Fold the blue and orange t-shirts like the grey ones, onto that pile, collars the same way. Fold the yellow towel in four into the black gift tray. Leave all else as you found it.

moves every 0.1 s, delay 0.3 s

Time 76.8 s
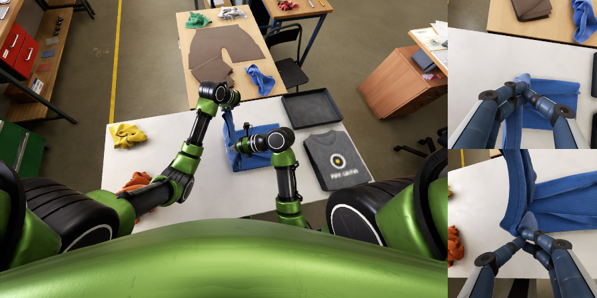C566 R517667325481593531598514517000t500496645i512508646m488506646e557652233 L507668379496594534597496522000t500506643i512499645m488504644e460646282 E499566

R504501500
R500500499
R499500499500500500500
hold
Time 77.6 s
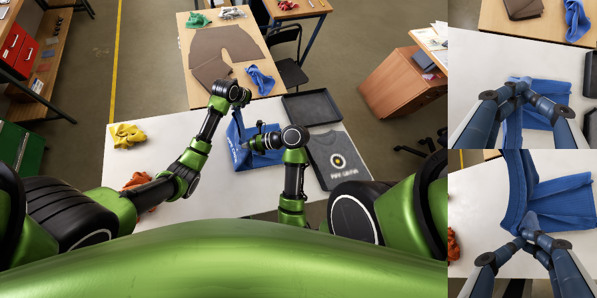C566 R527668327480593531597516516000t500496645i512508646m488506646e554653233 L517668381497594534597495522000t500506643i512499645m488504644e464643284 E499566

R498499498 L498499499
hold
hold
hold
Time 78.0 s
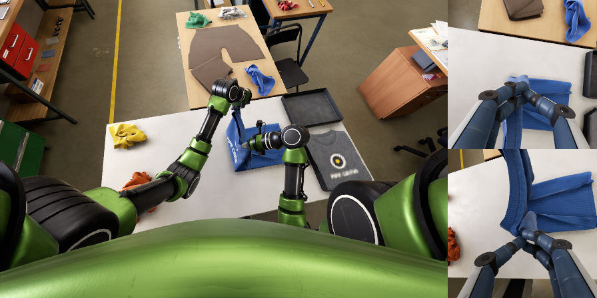C566 R527668327480593530597516516000t500496645i512508646m488506646e554653233 L517668381497594534597495522000t500506643i512499645m488504644e464643284 E499566

hold
hold
hold
hold
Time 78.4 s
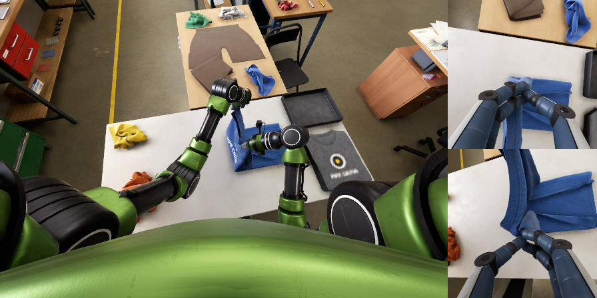C566 R527668327480593530597516516000t500496645i512508646m488506646e554653233 L517668381497594534597495522000t500506643i512499645m488504644e464643284 E499566

hold
hold
hold
hold
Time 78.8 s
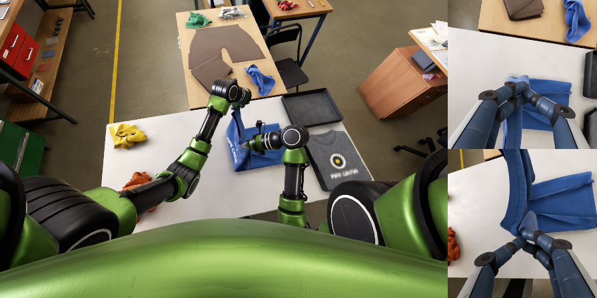C566 R527668327480593530597516516000t500496645i512508646m488506646e554653233 L517668381497594534597495522000t500506643i512499645m488504644e464643284 E499566

hold
hold
hold
hold
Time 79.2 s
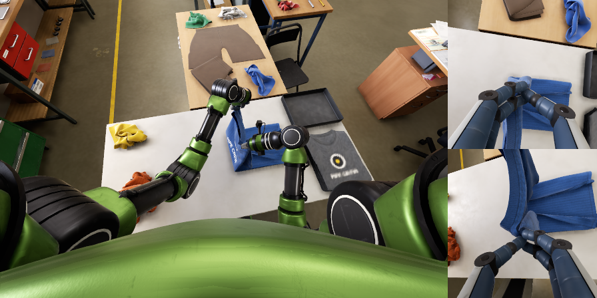C566 R527668327480593530597516516000t500496645i512508646m488506646e554653233 L517668381497594534597495522000t500506643i512499645m488504644e464643284 E499566

hold
hold
hold
hold
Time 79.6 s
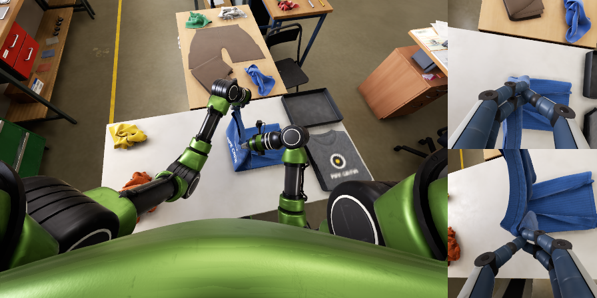C566 R527668327480593530597516516000t500496645i512508646m488506646e554653233 L517668381497594534597495522000t500506643i512499645m488504644e464643284 E499566

hold
hold
R512511502498500501500 L512511501498500501500
R524523505496500502500 L524523504495500504500
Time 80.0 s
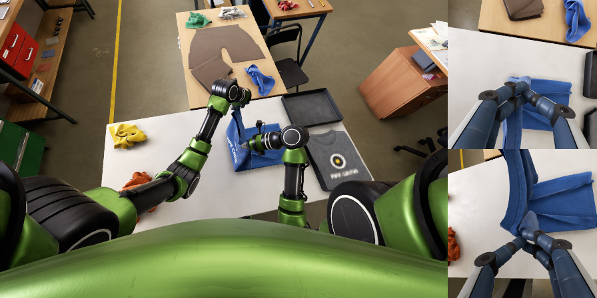C566 R527668327480593530597516516000t500496645i512508646m488506646e554653233 L517668381497594534597495522000t500506643i512499645m488504644e464643284 E499566

R535532507495499504500 L535532507494500506500
R539536508494499505500 L539535508493500508500
R540536508494499505500 L540535508493500509500
R539536508493499505500 L539535508493500510500
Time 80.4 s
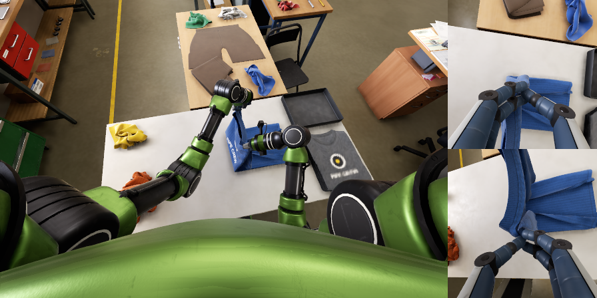C566 R532673328479594528597518516000t500496645i512508646m488506646e553653235 L521673382495595531597498523000t500506643i512499645m488504644e468641288 E499566

R536534507494499505500 L536533507493499510500
R533531506494499506500 L534530506494499510500
R526524504496499505500 L526523503495500508500
R516514502 L515513501
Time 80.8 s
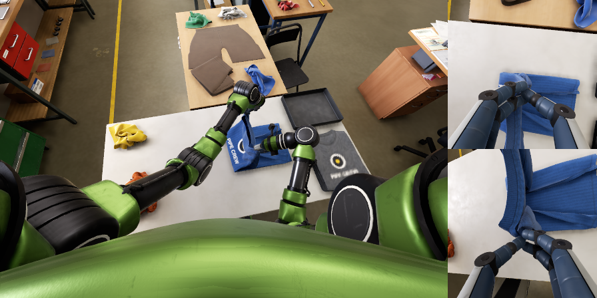C566 R543683330473594522596524515000t500496645i512508646m488506646e552653239 L532684384486596524597509523000t500506643i512499645m488504644e476634295 E499566

hold
hold
hold
L498499498
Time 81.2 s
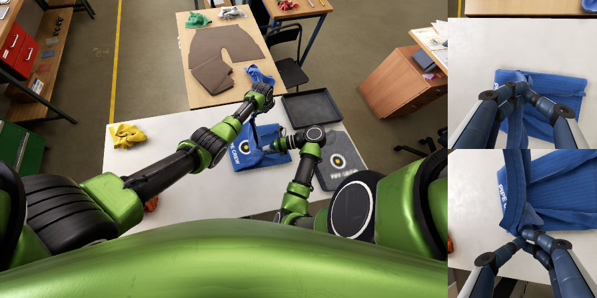C566 R552693332466593516594531515000t500496645i512508646m488506646e553654246 L542693386475595517595521522000t500506643i512499645m488504644e487619304 E499566

hold
hold
R500500500
hold
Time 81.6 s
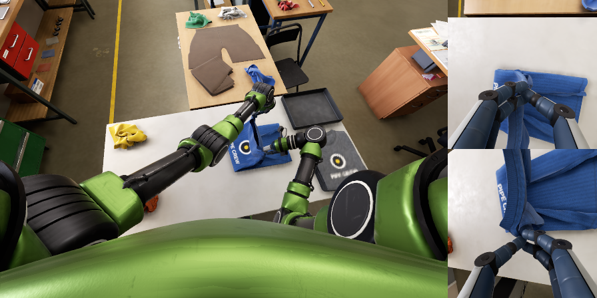C566 R553693332467593516594531515000t500496645i512508646m488506646e554654247 L542693386476595518595520522000t500506643i512499645m488504644e488619305 E499566

hold
R499499499
hold
hold
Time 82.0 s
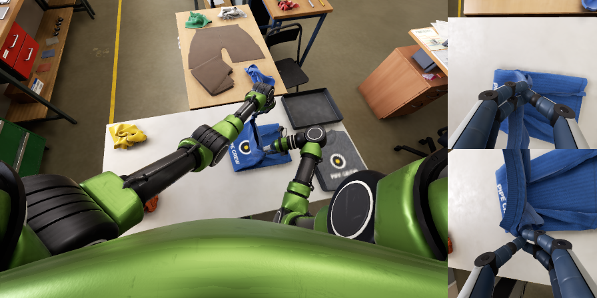C566 R553693332467593516594531515000t500496645i512508646m488506646e553654247 L542693386476595518595520522000t500506643i512499645m488504644e488619304 E499566

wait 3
R498499499 L497499498
R497499499 L496499498 B500499499
R496499498 L495499498 B501498499
R495499498 L495499498500499500500 B501497499
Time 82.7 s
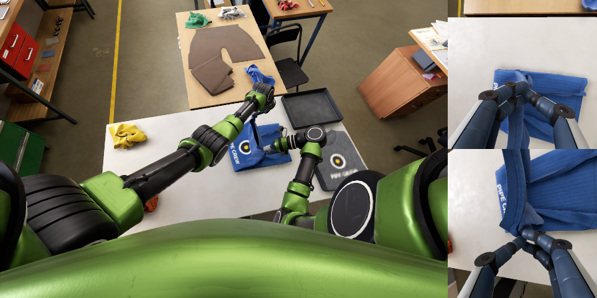C566 R553693333467593516594531515000t500496645i512508646m488506646e554654247 L542693386476595518595520522000t500506643i512499645m488504644e488619304 E499566

R494499498 L493499498 B501497498
R492499498500499500500 L491499498 B502496497
R491499497 L489498497 B502495497
R489500498 L488499497 B502494497
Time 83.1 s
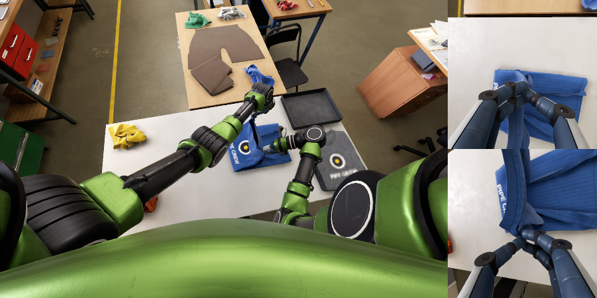C566 R552693333467593516594531515000t500496645i512508646m488506646e554654247 L541693386476595517595520522000t500506643i512499645m488504644e487620304 E499566

R489500497500499500500 L487499496500499500500 B502494497
R487499497 L486499496 B503494496
R486499496500499500500 L484500496 B503493496
R485499497500499500500 L482499496500499500500 B503492496
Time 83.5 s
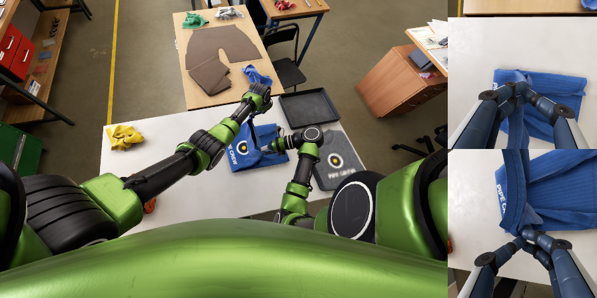C566 R549693332467593516594531516000t500496645i512508646m488506646e554654245 L538693385476595517595520523000t500506643i512499645m488504644e485624302 E499566

R484499497500499500500 L481499496500498500500 B504491495
R483499496500498500500 L481499496 B504491495
R482499495 L480499495500498501500 B504490494
R481499495500498500500 L478499495 B504490494
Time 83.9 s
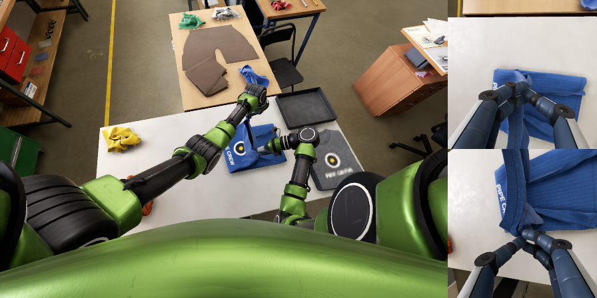C566 R546693331467593515594531517000t500496645i512508646m488506646e553654244 L534693385476595517595520524000t500506643i512499645m488504644e482627300 E499566

R480499495 L476499494500498500500 B504489494
R479500495500498500500 L475499494 B504488494
R478499495 L475499493500498500500 B505488493
R478499494500498500500 L475499493 B505488493
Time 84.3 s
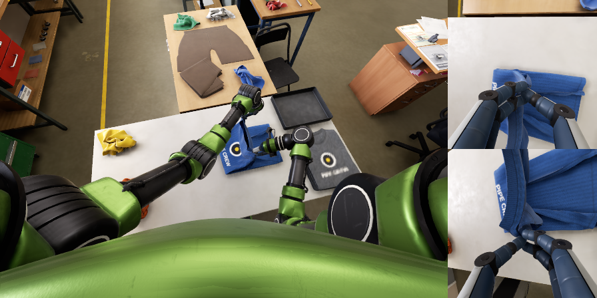C566 R540693330467593514593531518000t500496645i512508646m488506646e553654242 L527693383475595516594521525000t500506643i512499645m488504644e477631297 E499566

R476499494 L473499494500498500500 B505487493
R476500494500498500500 L472500493500498500500 B505487492
R475500493 L471499492500498500500 B506486492
R475499493500498501500 L470499492500498501500 B506486492
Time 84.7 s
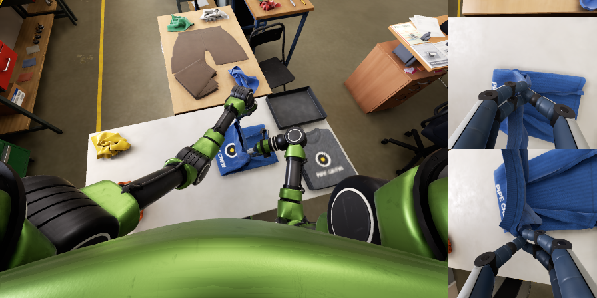C566 R533693329467593514593530520000t500496645i512508646m488506646e553653240 L519693382475595516594520527000t500506643i512499645m488504644e472636294 E499566

R474499493500498501500 L470499492500498501500 B506486492
R474499492500497501500 L469499492500497500500 B505485491
R473499492 L469500491 B506485491
R473499491500498500500 L469499490500497500500 B506485492
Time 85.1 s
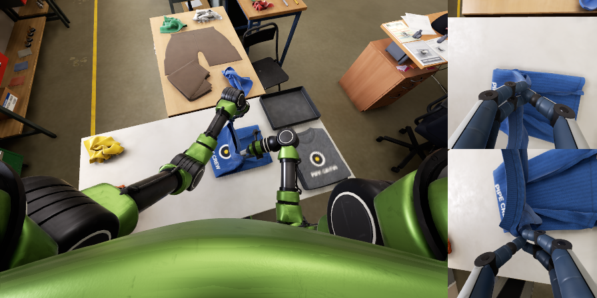C566 R525693327467593513593530522000t500496645i512508646m488506646e554653238 L510693380475595515593520529000t500506643i512499645m488504644e467640289 E499566

R472500492501498500500 L468499490 B506484492
R471500491501497500500 L467500490500497501500 B506484491
R472499491 L467499490 B506484491
R472499491500497501500 L467499490500498500500 B506484491
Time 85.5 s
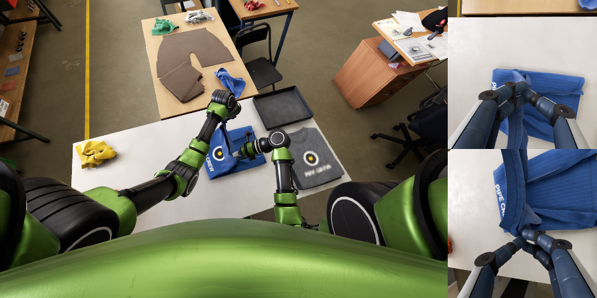C566 R516693325466593512592531525000t500496645i512508646m488506646e555653237 L500693377474595515593520532000t500506643i512499645m488504644e462644285 E499566

R472499491 L467499489500498500500 B507484491
R471500490500498500500 L467499488500497500500 B507484490
R471500490500498500500 L467500488 B506484491
R471499490500497500500 L467500489500497500500 B506484491
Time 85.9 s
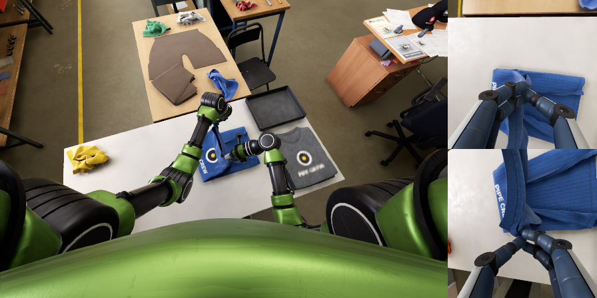C566 R507693323466593511591530527000t500496645i512508646m488506646e557653236 L489693374473595514592520534000t500506643i512499645m488504644e457647280 E499566

R472499489 L467499488 B506484491
R472499489500497501500 L467499488500497501500 B506484491
R472499489 L468499488 B507484491
R472499489500498501500 L468500487500497501500 B507484491
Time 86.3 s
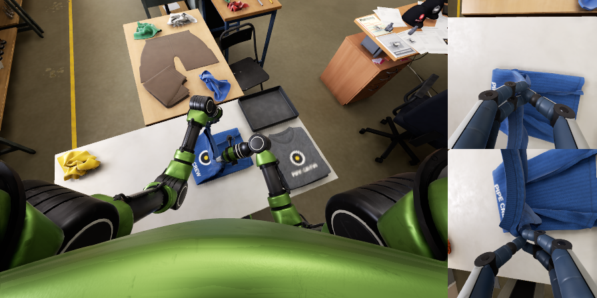C566 R497693320466593510591530530000t500496645i512508646m488505646e558653237 L478693371473595513591520537000t500506643i512499645m488504644e453649274 E499566

R473500490500498500500 L469500488 B506484491
R473500489500497500500 L469500487500497500500 B506484491
R474499488 L470499487 B506484491
R474499488500498501500 L470499487500497500500 B506485491
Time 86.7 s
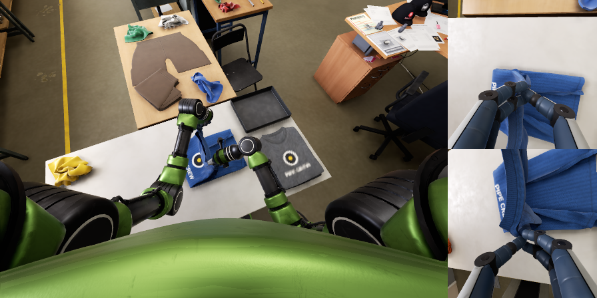C566 R488693317465593509590530532000t500496645i512508646m488505646e559653239 L467693367473595513590520539000t500506643i512499645m488504644e449651270 E499566

R475499489500498501500 L471499487 B506485491
R475499489500498500500 L471499487500498500500 B506486492
R476499490500498500500 L471500488500498501500 B505486492
R476499489500497500500 L472499488500498501500 B505486492
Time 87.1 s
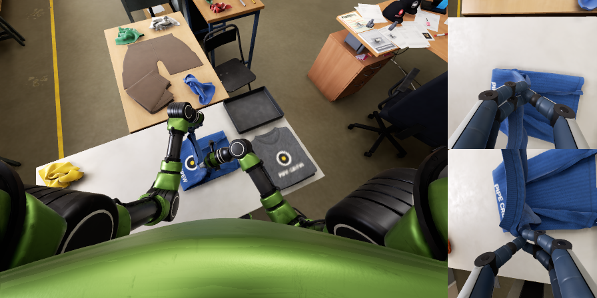C566 R479693313465593508589530535000t500496645i512508646m488505646e559653241 L457693363473595512588520542000t500506643i512499645m488504644e447652265 E499566

R477499489 L474499487500498500500 B505486492
R478500489500498501500 L475499488500498500500 B505487493
R479500490500498501500 L476499488500498500500 B505488493
R480499490 L476500488500498501500 B505488493
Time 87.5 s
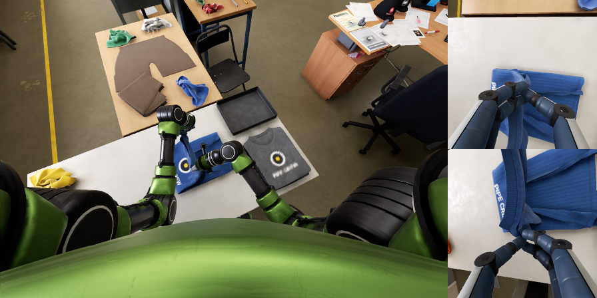C566 R470693310465593507588530537000t500496645i512508646m488505646e559654245 L447693359472595511587520544000t500506643i512499645m488504644e446653260 E499566

R480499490500498500500 L477500489500498501500 B505488493
R482499490500498500500 L478499489500498500500 B505489494
R483500491 L480499489500498500500 B504490494
R484500491500498500500 L481499490 B504490494
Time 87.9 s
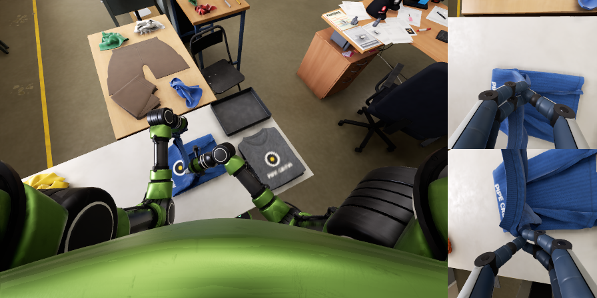C566 R464693307464593507587531539000t500496645i512508646m488505646e557654246 L439693356472595511587520546000t500506643i512499645m488504644e444653257 E499566

R484499492 L482499490 B504490495
R485499492 L484499491500498500500 B503491495
R487499493500499500500 L485500492 B503492495
R488499492 L486499492 B503493496
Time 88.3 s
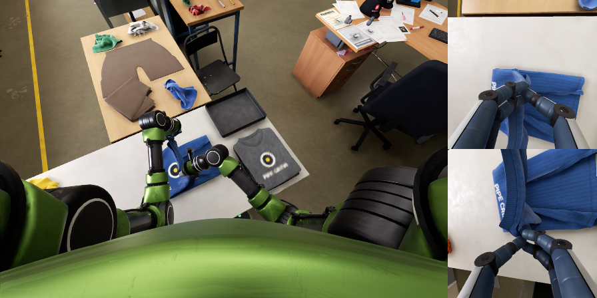C566 R458693304464593506586530540000t500496645i512508646m488505646e555654248 L432693352472595510586520548000t500506643i512499645m488504644e443653254 E499566

R488499493500499500500 L486499492500499501500 B503493497
R489500494 L488499493 B502494497
R491500494500499501500 L489499493 B502495497
R493500494 L491499494500499500500 B502495497
